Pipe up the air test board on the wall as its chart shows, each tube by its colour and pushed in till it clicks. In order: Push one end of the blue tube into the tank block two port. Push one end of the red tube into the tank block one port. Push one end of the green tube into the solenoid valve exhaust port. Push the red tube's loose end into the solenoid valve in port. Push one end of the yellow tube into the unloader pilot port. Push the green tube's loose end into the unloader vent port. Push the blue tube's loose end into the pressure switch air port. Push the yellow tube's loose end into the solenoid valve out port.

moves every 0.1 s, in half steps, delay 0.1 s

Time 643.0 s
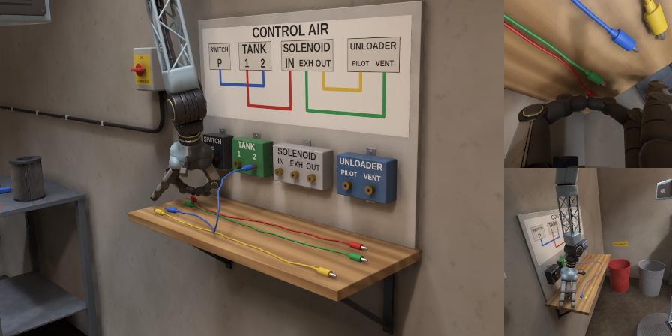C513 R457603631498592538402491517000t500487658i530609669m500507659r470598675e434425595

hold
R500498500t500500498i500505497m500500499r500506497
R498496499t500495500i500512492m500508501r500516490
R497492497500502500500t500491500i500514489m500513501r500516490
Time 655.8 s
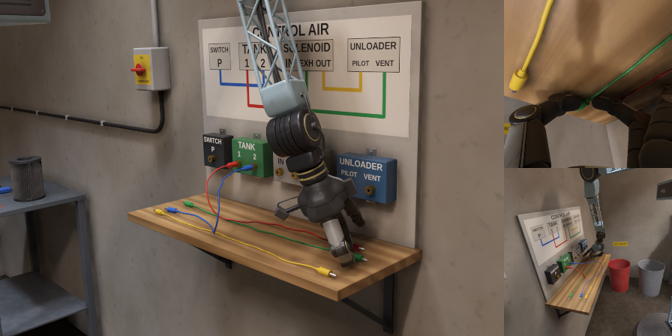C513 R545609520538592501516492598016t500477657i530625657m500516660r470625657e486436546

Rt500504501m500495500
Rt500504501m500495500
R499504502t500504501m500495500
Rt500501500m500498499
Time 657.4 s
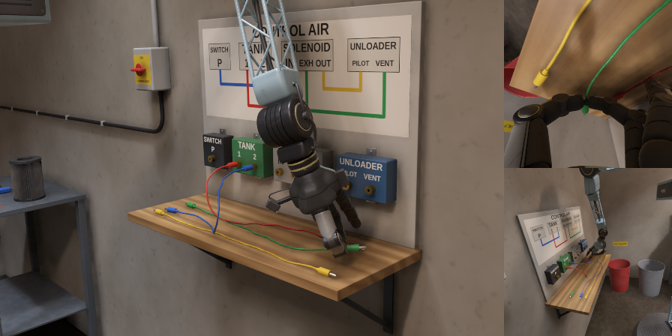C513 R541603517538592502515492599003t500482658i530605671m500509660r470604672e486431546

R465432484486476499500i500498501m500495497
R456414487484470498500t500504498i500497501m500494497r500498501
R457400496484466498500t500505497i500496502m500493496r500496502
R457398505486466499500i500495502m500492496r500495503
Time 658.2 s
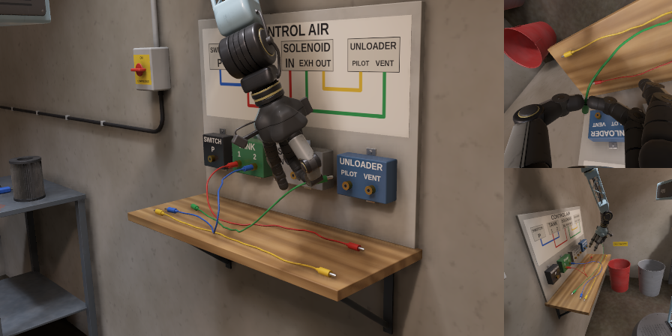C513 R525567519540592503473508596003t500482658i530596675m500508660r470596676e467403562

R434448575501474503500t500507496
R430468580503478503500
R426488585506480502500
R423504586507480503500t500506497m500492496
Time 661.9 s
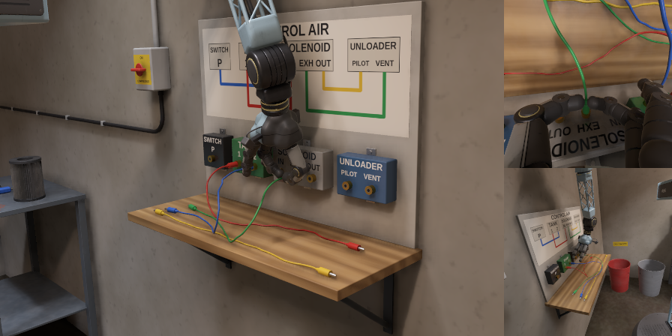C513 R515579570508594534436479574003t500482658i530595676m500509659r470595676e471405558

R500500500500500500500t500505497m500492496
R496500499t500502499m500497499
R497498497t500499500m500501500
R496490494
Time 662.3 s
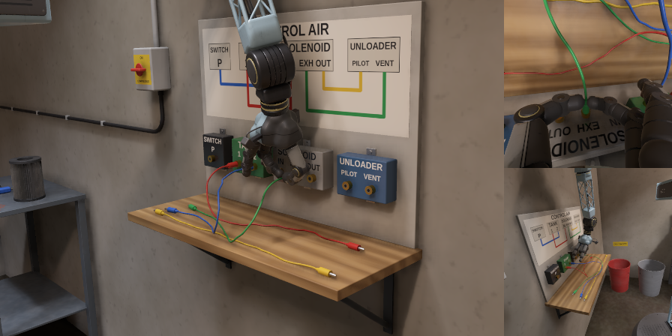C513 R515579570508594534436479574003t500482659i530595676m500508660r470595676e471405559

R496478488t500499500m500502500
R505466472500500494500t500497500i500510495m500506500r500510495
R516462453501498487500t500495499i500519490m500509500r500517491
R534472430500496485500t500496499i500520488r500517490
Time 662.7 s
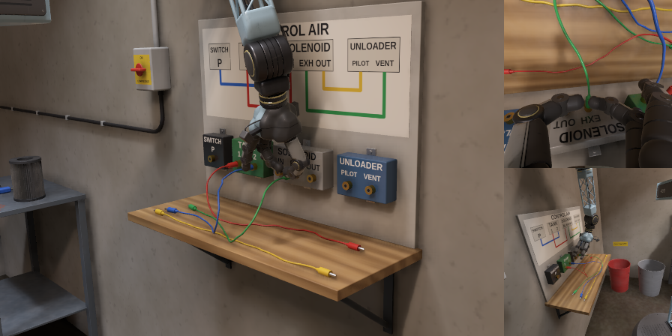C513 R515574566511593534435481574008t500480659i530599674m500512660r470599674e470401558

R555486414498494482500t500499499i500516489r500516489
R571506407498492482500t500501500i500511491r500514489
R576520412497492486500i500512490r500511491
R576532416499494491500r500507494
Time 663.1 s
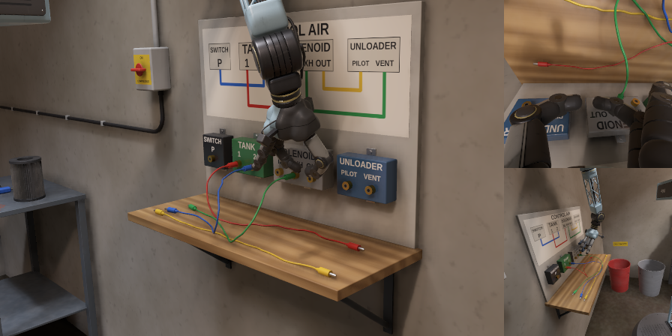C513 R525571550519592534430489571016t500478657i530615666m500518660r470617663e473401553

R575544424500494494500i500505496r500504497
R567566438501496496500i500502498
R556582462504500500500i500501499
R533588498506506500500
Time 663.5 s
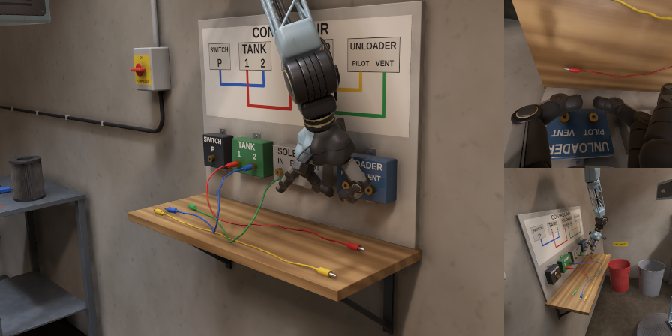C513 R542584533522591535427491567016t500479658i530623658m500518660r470625657e484415544

R513584527507510498500
R502566539507512498500
R497546535504512500500
R498524521
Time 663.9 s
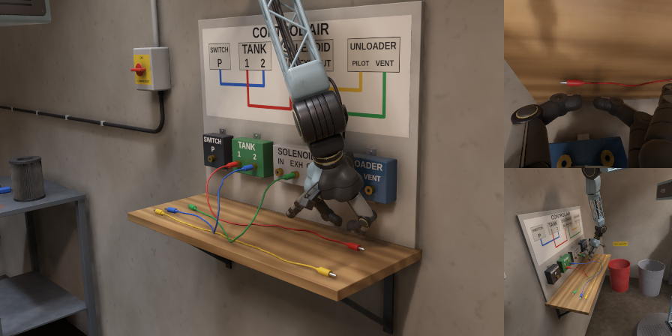C513 R546599538524589538432487572016t500479658i530624657m500518660r470625657e489431540

hold
hold
R499498502502500501500
hold
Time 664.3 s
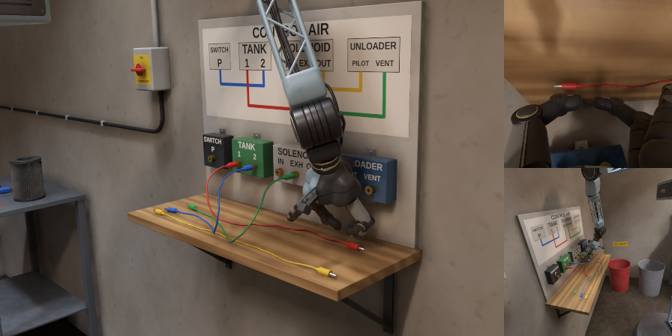C513 R546601539524589538433487573016t500479658i530624657m500518660r470625657e489434541

hold
R508504507
R516510513
R519516516
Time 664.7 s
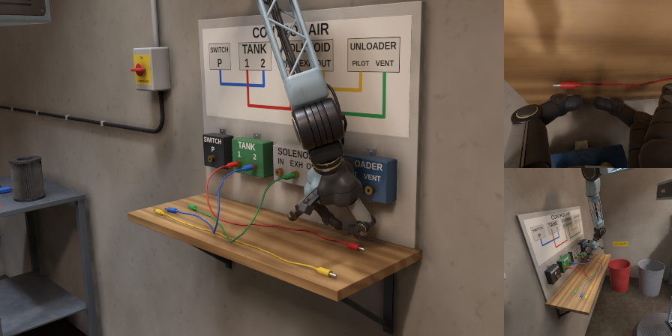C513 R547602541524589539433486573016t500479658i530624657m500518660r470625657e489434541

R520520514
R512520509
R507518505
R503516503
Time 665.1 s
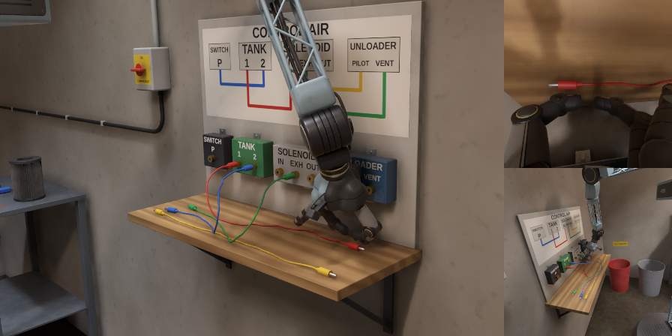C513 R550606543524589538433486573016t500479658i530624657m500518660r470625657e489439541

R500512500
R493506495
R487500489
R479500481
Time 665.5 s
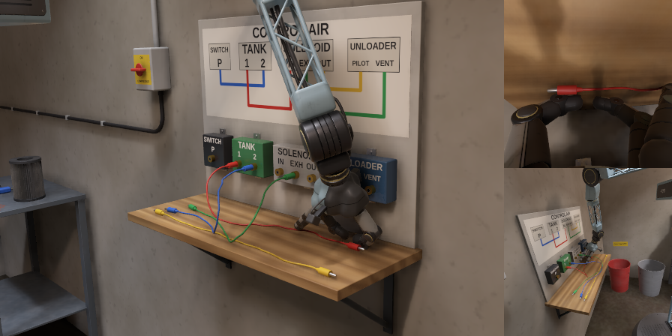C513 R550608543524589539433487573016t500479658i530624657m500518660r470625657e490441540

R475500477
R473500475
R472500474
R472502474
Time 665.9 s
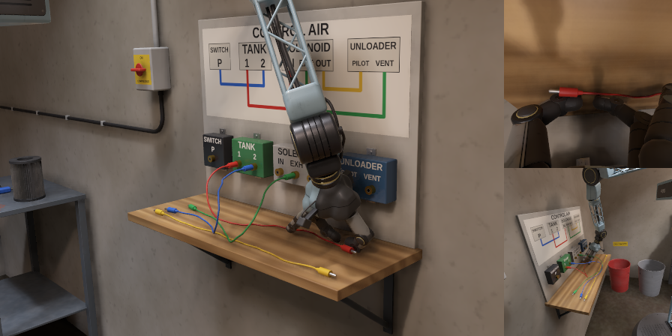C513 R544608538524589539433487573016t500479658i530624657m500518660r470625657e490440540

R472502474
R472502474
R471502476
R476502480
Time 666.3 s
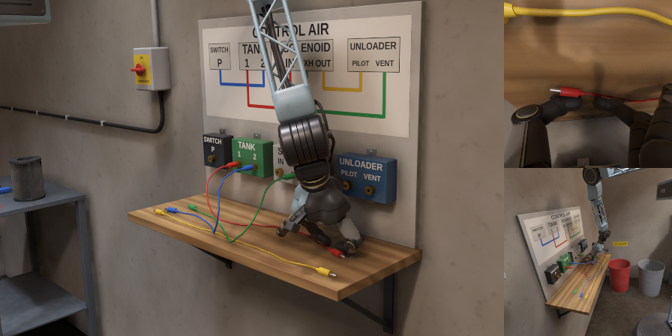C513 R538608532524589538433487573015t500479658i530624657m500518660r470625657e490440540

R481500484500500500500
R489490489498502499500
R496480494497508501500
R497472492499524504500
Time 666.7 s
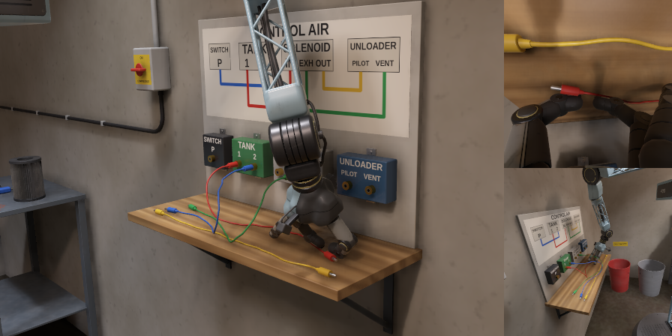C513 R535607529525589538434488574015t500479658i530624657m500518660r470625657e490439540

R494470489496538505500
R492474486496544505500
R492480488498546506500
R489486485500548504500
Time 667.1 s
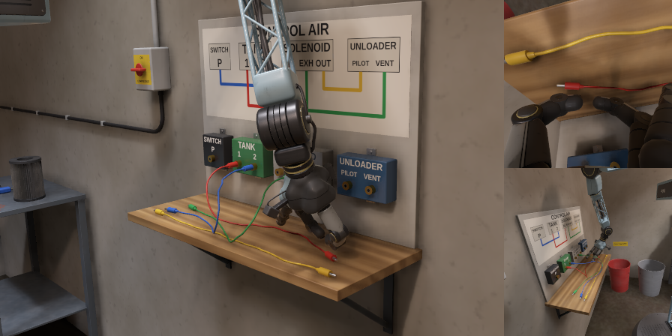C513 R534602527530591529453488587015t500479658i530624657m500518660r470625657e488431542

R488486487500548504500
R485490488500546504500
R485490488501546503500
R488492487501546503500
